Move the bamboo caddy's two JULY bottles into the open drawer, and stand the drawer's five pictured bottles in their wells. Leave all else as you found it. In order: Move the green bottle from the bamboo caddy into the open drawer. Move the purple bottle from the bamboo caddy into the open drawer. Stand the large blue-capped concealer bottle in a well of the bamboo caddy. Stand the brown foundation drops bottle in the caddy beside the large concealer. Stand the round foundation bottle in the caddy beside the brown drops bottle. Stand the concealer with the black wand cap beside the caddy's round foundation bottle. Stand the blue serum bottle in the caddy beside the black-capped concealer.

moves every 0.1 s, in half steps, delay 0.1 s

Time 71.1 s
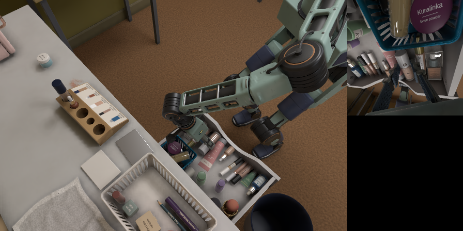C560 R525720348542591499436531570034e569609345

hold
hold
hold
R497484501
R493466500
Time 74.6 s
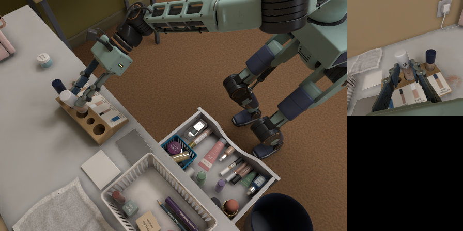C560 R426646352432549446438501579034e550580360

hold
hold
R500502500499500502500
R500506500493502500500
R500510500488502500500
R500508500
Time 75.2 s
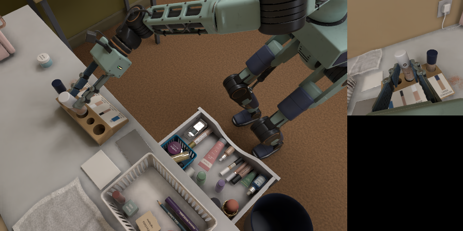C560 R425646351431547445439502579034e550581360

R499508497
R499506497496500502500
R498504499494500506500
R501504503493500510500
R505506503493500510500
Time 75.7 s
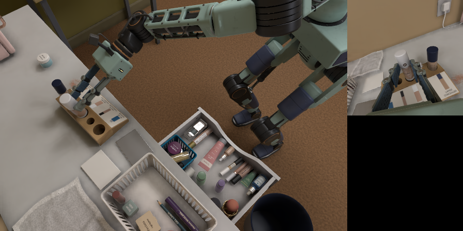C560 R425648351430543443439506579034e549583361

R507508504491502511500
R507508504492500509500
R507506504493500510500
R506506506495500508500
R505510503496500507500
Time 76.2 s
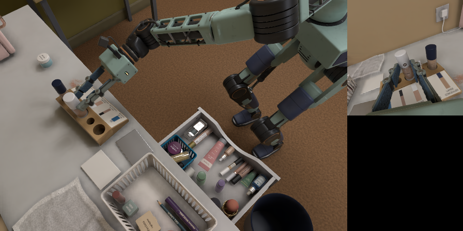C560 R427650352426532441439505579034e549587360

R502510504497500505500
R502510501
R500510500
R500510500
R500512500
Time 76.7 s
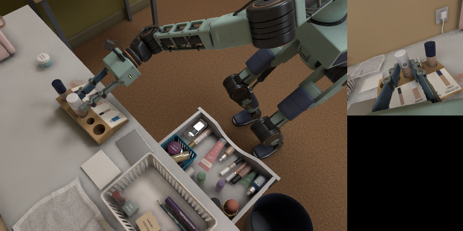C560 R427653353425528440439505579034e548590360

R500510500
R500510500
R500510500
R500510500
R500510500
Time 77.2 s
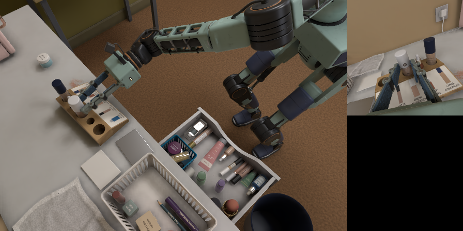C560 R427655353425527440439505579034e547592361

R500500500500500500500
hold
R501500498
hold
hold
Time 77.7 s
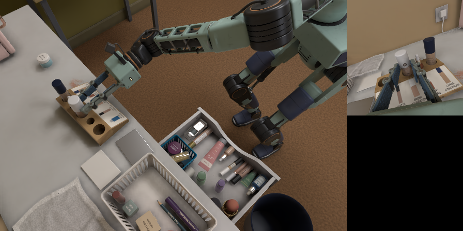C560 R427656353425527440439505579034e547592361

hold
R500500500501500498510
R500500500501500498506
hold
hold
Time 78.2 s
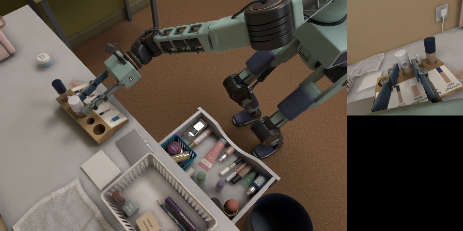C560 R427656353425528440439505579040e548592361

R503500502
R514496512
R528492519
R548488525503498499500
R568488523507496497500
R585490501514488493500
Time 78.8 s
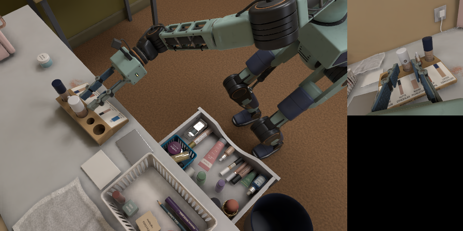C560 R434654356425529440438505579040e550589359

R595494476522482488500
R600496465524480485500
R601498463524480485500
R600498465526480486500
R598500464527480484500
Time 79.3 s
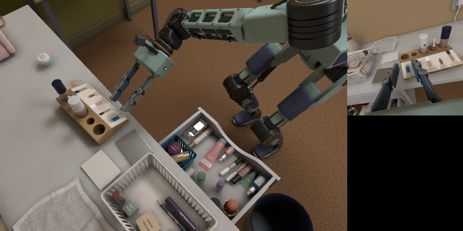C560 R459652352438547437428498569040e565579348

R599504462527482484500e580474466
R599510462527488484500e587480469
R598520459527494484500e598480471
R596526460527498484500e602484476
R591534459527504484500e610492478
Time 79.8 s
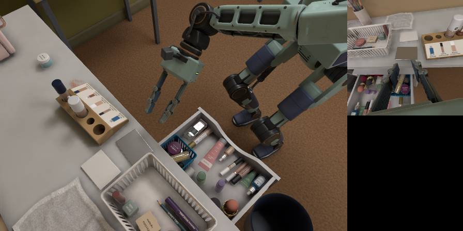C560 R486654342454569445419493559040e588572339

R588540460526508486500
R587546459528512487500
R582548458528516487500
R582550458528516487500e587508502
R581548460526516486500e577514503
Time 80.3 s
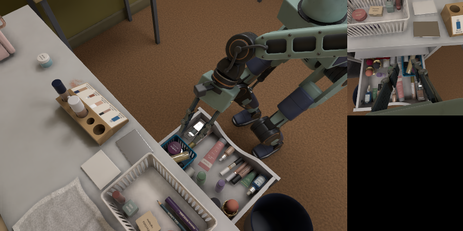C560 R510665331460586469423487563040e617570336

R581548460526516486500e565526502
R581550460526516486500e557538501
R584552459528518487500e550554500
R581552460528518487500e537560498
R573556464527518484500e513566494
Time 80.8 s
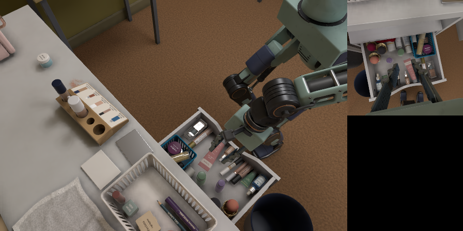C560 R533679320468595497431479570040e635579336

R565564471527518484500
R553570477526518481500
R543574482525518480500
R533580486525518480500
R528582487525518480500
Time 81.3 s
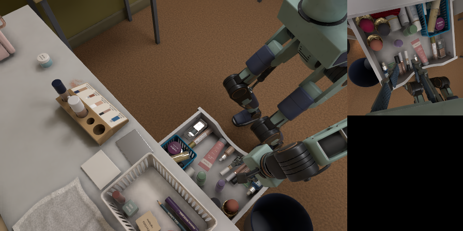C560 R549697312485595527440469574040e631598334

R520576491522514481500
R511570498515510484500
R503552502509506489500
R498534506504504493500
R498516503501502496500
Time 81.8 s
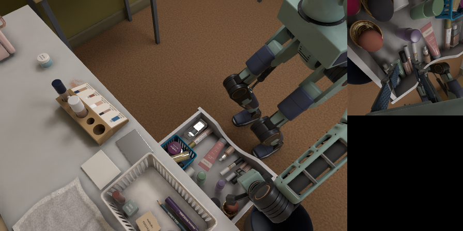C560 R554716311502589546443463574040e608615335

hold
hold
R500500500
R500500500500500500487
R497504501498496499500
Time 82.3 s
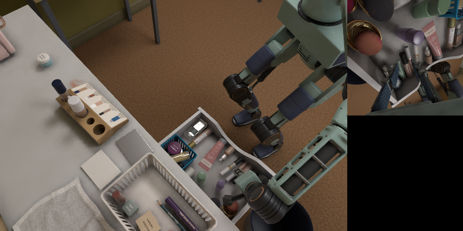C560 R554718312504588547443464574040e606616335

R496508502497494501500
R495510504
R496510502
R496510502
R498510503
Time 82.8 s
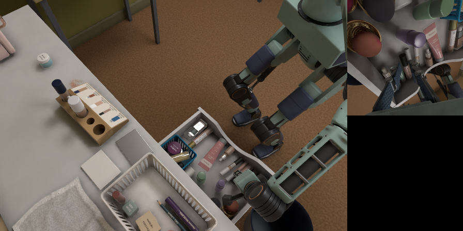C560 R553720312503589546442464573027e606617335

R498510503
R498508503
R499504502
hold
R500502500
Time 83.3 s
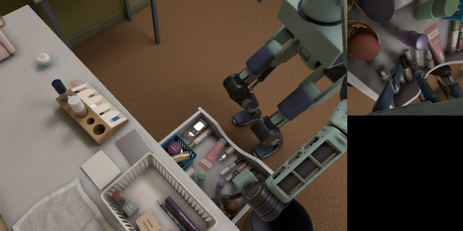C560 R552722313503589546442464573027e606618336

hold
hold
R500502500500500500488
hold
hold
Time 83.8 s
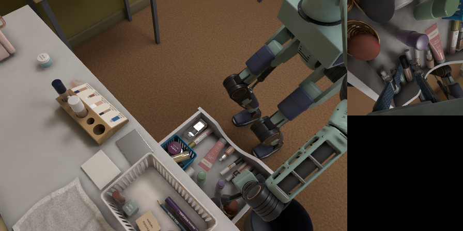C560 R552722313503589546442464573023e605619336

hold
hold
hold
R500502500500500500492
hold
hold
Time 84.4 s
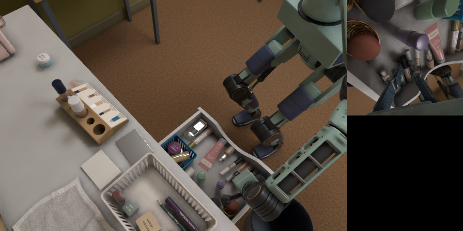C560 R552722313503589546442464573021e605619336

hold
hold
R498484496
R497464493497500501500
R493444493491498506500
R489436498487496513500
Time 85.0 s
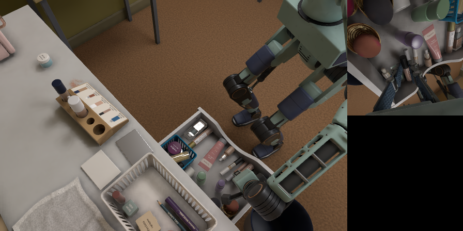C560 R551717312502590544442465574021e607616335

R484426502480496520500e589438491
R481422507475496524500e598434500
R476418511473496523500e588432507
R473418516473496523500
R464418519474498526500
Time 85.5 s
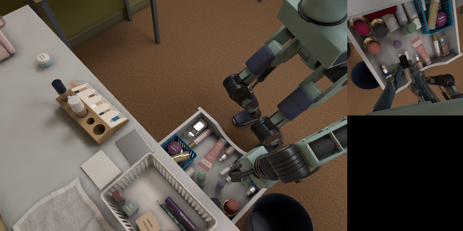C560 R546696313483596522445472579021e629598334

R454418523474498526500
R440422530476498522500
R431428536480498520500e505452508
R424434539482498520500e488460504
R422440540484500518500e476462501
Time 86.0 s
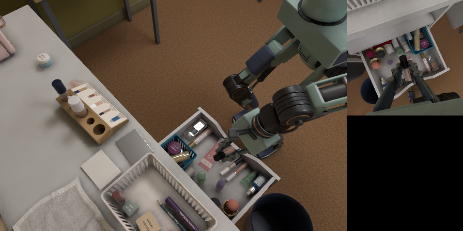C560 R531675321463593498448480583021e639581337

R418442542484500518500e465462499
R419440543482498517500e461466498
R421440541482498517500
R421442541484500518500
R419440540484500518500
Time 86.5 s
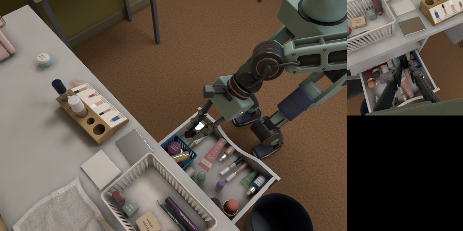C560 R509659332449584483450487585021e629571337

R419440540484500518500e448500495
R415446538484500518500e439510494
R412452533482498520500e429514495
R405460529484498518500e421520496
R399468527484500518500e412526500
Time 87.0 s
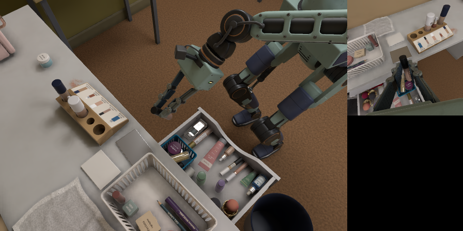C560 R485644342436571470451492587021e612570336

R398480521485500516500e412532502
R398488517485500516500e408538509
R396496513485500516500e409540515
R395498510487500516500e413540520
R401502505490500512500e421540522
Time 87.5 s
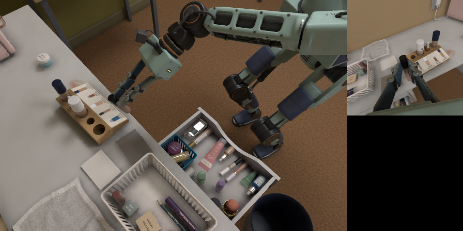C560 R456640347427556461451498587021e587578338

R411506497491500511500
R428512486493500507500
R440516478
R456516476
R470512480
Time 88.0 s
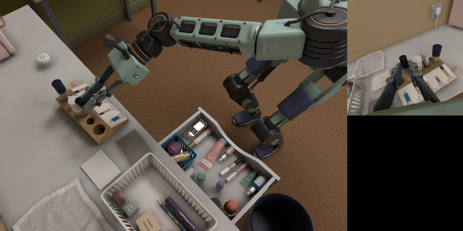C560 R435642345424549457451500587021e569586344

R486506488
hold
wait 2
R501502498
R501502498
R501502498
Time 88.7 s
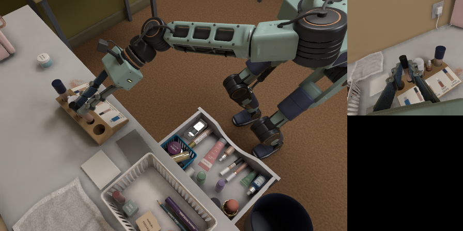C560 R432643343424549458451500587021e567588346

hold
hold
hold
R502504501499500502500
R502508501496502502500
R500510500
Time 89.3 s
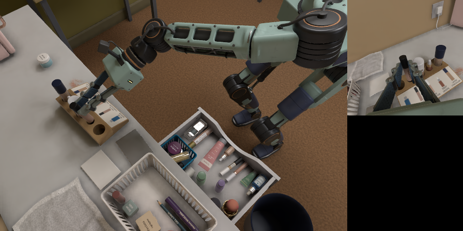C560 R433644343423548457451500587021e567588345

R497508498499500502500
R497506498498500503500
R500506500496500507500
R503506502495500511500
R506506502494500513500
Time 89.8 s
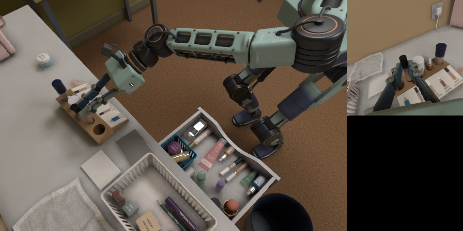C560 R433646343421544456452501588021e567591345

R508504503492500512500
R508506503493500510500
R506506502496500509500
R505508503496500509500
R505508503496500507500
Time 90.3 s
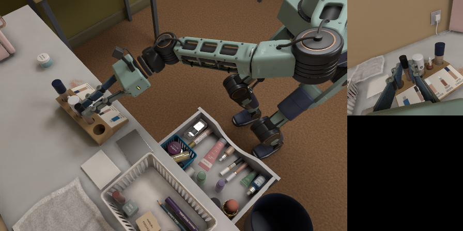C560 R434648344417533455452500588021e570599343

R505510503497500505500
R503510502498500503500
R502510501
R500512500
R500512500
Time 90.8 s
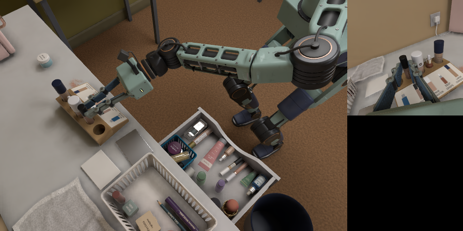C560 R435651344416529454452501588021e571604343

R500510500
R500510500
R500512500
R500512500
R500508500
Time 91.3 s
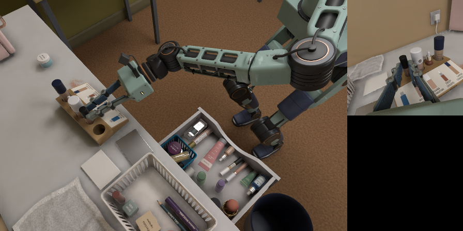C560 R435653344416529454452501588021e571605344

R500510500500500500500
R500500500
hold
hold
hold
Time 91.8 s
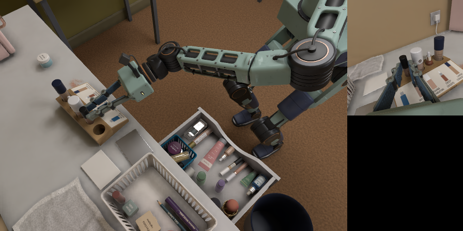C560 R435653344416529454452501588021e571606344

hold
hold
R500502500500500500510
R500502500500500500506
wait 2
R506496502
R520494510
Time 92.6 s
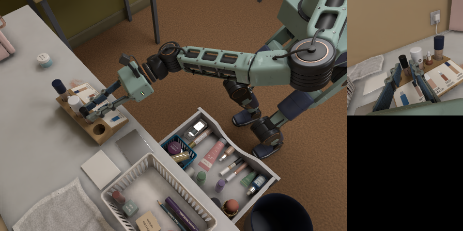C560 R435654345416529454452501588027e571606344

R540490519501498498500
R561488523501498496500
R578490515502496489500
R591498500506490480500
R601502487506486473500
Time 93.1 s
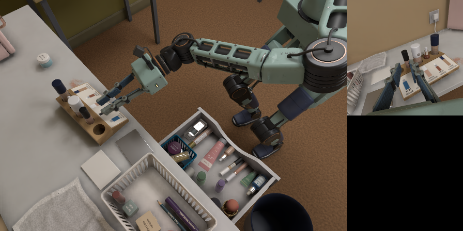C560 R448651349418532453451502587027e578602340

R603504481505486470500
R602506479508484469500
R602512479509484468500
R600520475509484468500e540462493
R599526469507482467500e538468494
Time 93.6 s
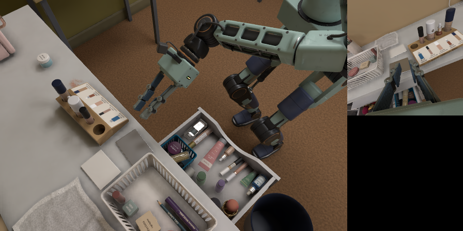C560 R476652344436555446441511580027e590587336

R597534465510482466500e533468497
R593540463510484466500e533474497
R588544460510484466500e528484497
R585550458512484467500e523492498
R583552456511484469500e517496499
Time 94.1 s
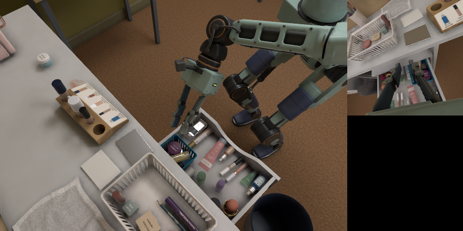C560 R502662335464575444435523573027e600581334

R585550458509484468500e513500499
R584550459509484468500e511504498
R584550459511484469500e511508498
R585550458512484467500e509514497
R581550460511484469500
